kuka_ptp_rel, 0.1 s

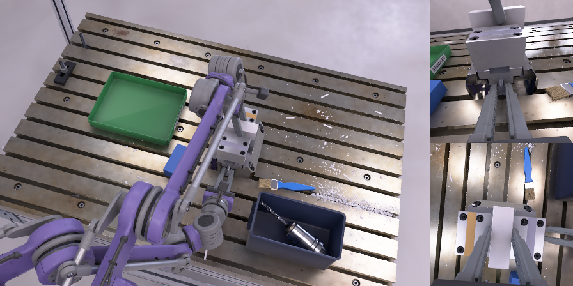R joints 5 76 95 -15 84 -94, 725 -309 149, 0 -26 -97, -100 0 0, 34. L joints -47 83 139 117 -51 72, 617 -300 52, 91 0 -42, 0 -100 0, 13. Torso joints 328. Camera 81 -365 1168, 49 10 -87, 27 -96 4

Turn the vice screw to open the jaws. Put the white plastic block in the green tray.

R: GRIP(0.0)
L: PTP_REL {A1 0.10, A2 -0.21, A3 0.12, A4 0.28, A5 0.19, A6 0.20}
L: GRIP(0.0)
